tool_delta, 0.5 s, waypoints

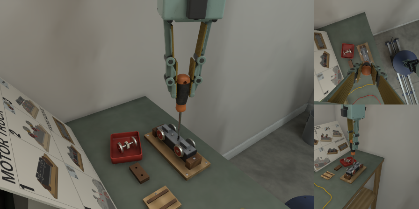R 62 248 473, -1 100 2, 99 1 14, 31. Camera 477, 0 54 84, 100 0 0

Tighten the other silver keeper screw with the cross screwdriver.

R500500504500500482469
